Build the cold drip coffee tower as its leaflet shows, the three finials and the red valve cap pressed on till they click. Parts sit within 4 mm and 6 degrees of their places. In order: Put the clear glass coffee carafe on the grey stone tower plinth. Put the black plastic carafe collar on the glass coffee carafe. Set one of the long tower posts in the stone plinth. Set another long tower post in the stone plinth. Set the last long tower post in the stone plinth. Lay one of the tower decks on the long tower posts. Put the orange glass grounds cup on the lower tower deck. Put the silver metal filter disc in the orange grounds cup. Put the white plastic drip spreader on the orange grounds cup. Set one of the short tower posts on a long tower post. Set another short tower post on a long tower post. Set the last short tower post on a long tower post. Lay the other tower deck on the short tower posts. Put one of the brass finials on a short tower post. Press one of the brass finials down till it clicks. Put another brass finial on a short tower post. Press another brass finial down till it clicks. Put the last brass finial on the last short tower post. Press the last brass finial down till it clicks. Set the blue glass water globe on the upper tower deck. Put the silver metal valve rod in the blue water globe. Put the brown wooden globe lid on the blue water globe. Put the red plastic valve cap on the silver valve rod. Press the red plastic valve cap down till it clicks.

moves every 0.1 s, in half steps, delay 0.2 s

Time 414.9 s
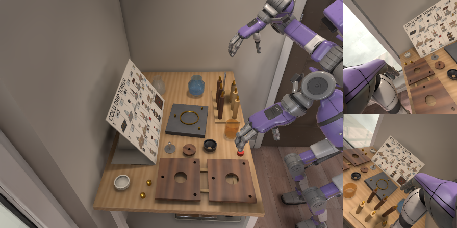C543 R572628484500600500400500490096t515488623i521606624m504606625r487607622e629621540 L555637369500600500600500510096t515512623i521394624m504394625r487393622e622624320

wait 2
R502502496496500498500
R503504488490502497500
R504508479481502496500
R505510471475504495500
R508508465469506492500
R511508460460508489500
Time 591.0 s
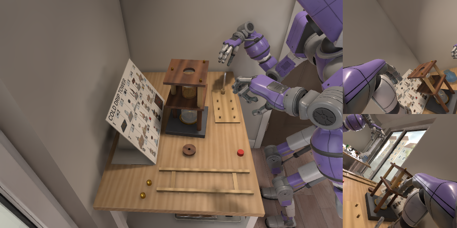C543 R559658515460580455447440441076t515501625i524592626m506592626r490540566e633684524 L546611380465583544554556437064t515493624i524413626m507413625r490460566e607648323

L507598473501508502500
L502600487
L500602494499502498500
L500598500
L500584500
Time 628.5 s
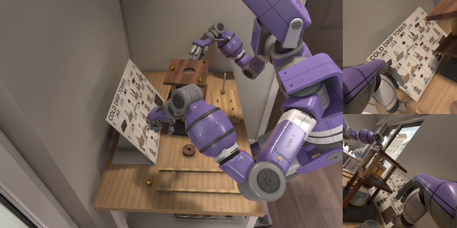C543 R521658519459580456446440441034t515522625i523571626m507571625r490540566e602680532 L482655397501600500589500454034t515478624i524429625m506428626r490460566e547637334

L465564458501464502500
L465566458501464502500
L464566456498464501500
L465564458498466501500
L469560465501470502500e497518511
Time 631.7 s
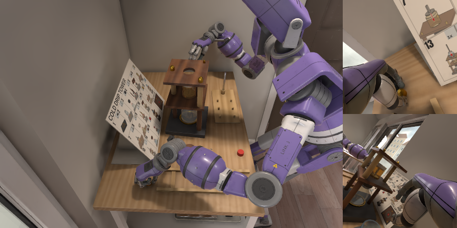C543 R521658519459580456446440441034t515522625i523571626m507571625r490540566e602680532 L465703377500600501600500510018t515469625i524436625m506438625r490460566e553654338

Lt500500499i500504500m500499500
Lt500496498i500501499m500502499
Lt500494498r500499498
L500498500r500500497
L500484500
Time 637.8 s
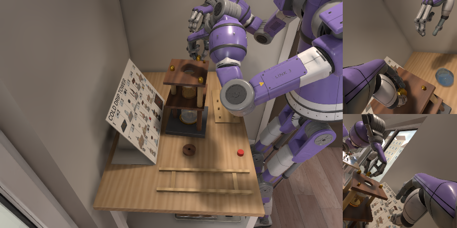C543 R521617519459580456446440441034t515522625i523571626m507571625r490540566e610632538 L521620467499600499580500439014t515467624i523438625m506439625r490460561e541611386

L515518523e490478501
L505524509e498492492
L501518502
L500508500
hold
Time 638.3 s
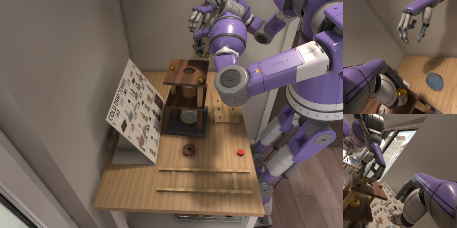C543 R521617519459580456446440441034t515522625i523571626m507571625r490540566e610632538 L527624476499600500575501434014t515467624i523438625m506439625r490460561e537602389

hold
L501506496
L503512491502500501500
L502514493
L501514498502500501500
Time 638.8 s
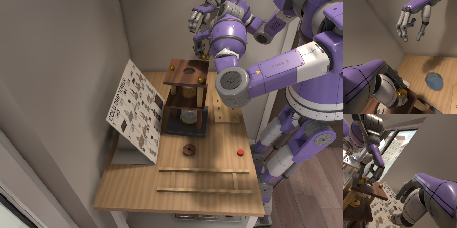C543 R521617519459580456446440441034t515522625i523571626m507571625r490540566e610632538 L527626475499600501575501434014t515467624i523438625m506439625r490460561e538603388

L500516500
L500516500
L500510500
hold
hold
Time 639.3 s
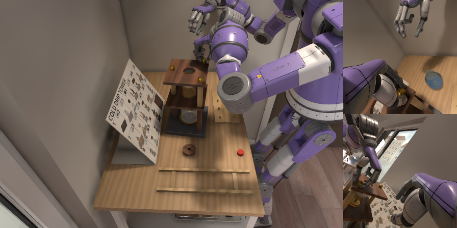C543 R521617519459580456446440441034t515522625i523571626m507571625r490540566e610632538 L527630475498600502575503434014t515467624i523438625m506439625r490460561e539606386

L500500500t500498500i500501500m500502500
L500498500t500501500i500501500m500501500
Li500499500m500499500
L500496500t500501500i500498500m500498500
L499484502498502499500t500502500i500497500m500497500
L499474502t500503500i500497500m500497500
L499474502498500499500t500504500i500497500m500496500r500500501
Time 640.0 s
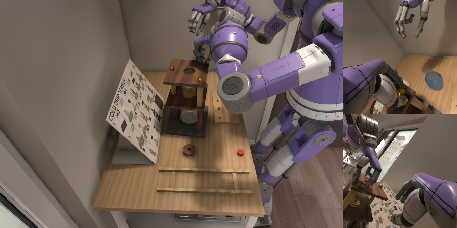C543 R521617519459580456446440441034t515522625i523571626m507571625r490540566e610632538 L527629475498600502575503434016t515469625i523437626m506438626r490460561e539606386

L499480502497500497500r500500503
Lr500500504
L500496500
Lr500500502
L500500500
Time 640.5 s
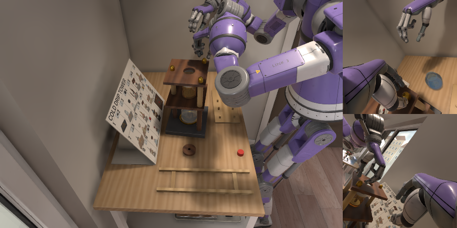C543 R521617519459580456446440441034t515522625i523571626m507571625r490540566e610632538 L527624475500600500575500434025t515473625i524433626m506433626r490460564e537603389

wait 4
L498502501
hold
L500500500r500500501
hold
L497500503
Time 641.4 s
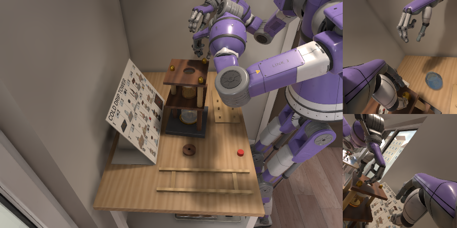C543 R521617519459580456446440441034t515522625i523571626m507571625r490540566e610632538 L526624475500600500575499434025t515473625i524433626m506433626r490460566e537603389

L488500510
L483500513
L481500514
L488506510
L495512506
L499518502
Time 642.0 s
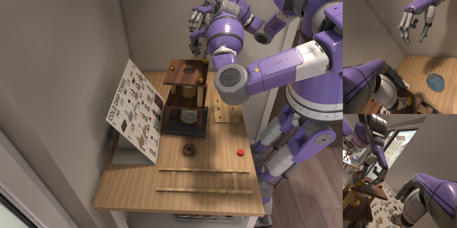C543 R521617519459580456446440441034t515522625i523571626m507571625r490540566e610632538 L523624478501600499575499434025t515473625i524433626m506433626r490460566e537602391

L500526500
L499528498
hold
L499520498t500503501
L499506498
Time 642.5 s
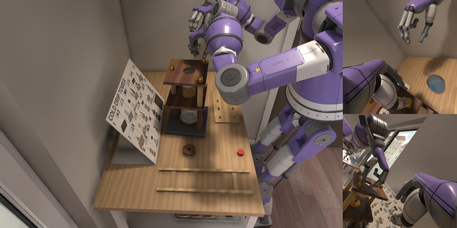C543 R521617519459580456446440441034t515522625i523571626m507571625r490540566e610632538 L523625479500600500575500434023t515471624i524433626m506433626r490460566e537603391

L501498496
L505492494t500503501
L511492488
L518496484t500499500
L516508485
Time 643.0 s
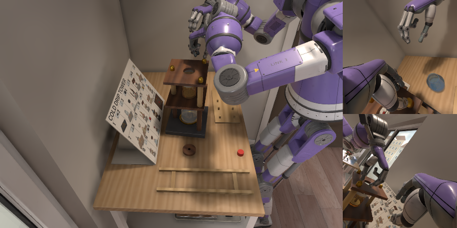C543 R521617519459580456446440441034t515522625i523571626m507571625r490540566e610632538 L523624478501600499575499434026t515474625i524433626m506433626r490460566e537603391

L512520490
L505526494
L502524499
L502520499
hold
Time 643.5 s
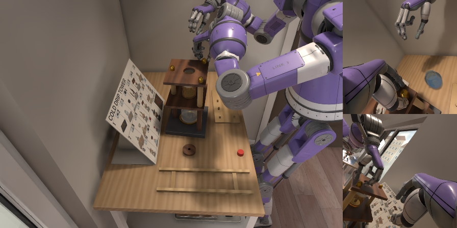C543 R521617519459580456446440441034t515522625i523571626m507571625r490540566e610632538 L527627475500600500575500434025t515473625i524433626m506433626r490460566e538605388

hold
hold
Lt500494500i500506500m500506500
hold
Lt500494500i500506500m500506500
Lt500495500i500506500m500506500
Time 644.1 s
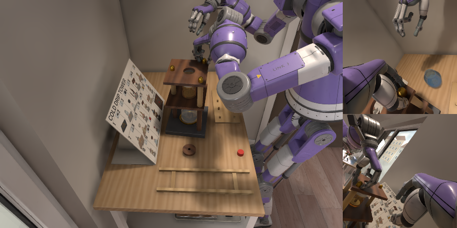C543 R521617519459580456446440441034t515522625i523571626m507571625r490540566e610632538 L527630475500600500575500434023t515472625i524434626m506434626r490460566e539606387

Lt500499500i500501500m500506500
Lt500497499i500503499m500502499
Lt501491497i499505498m500502498r500500499
Lt501485496i499507498m500504497r500500497
Lt501487496i499506498
Lr500500497
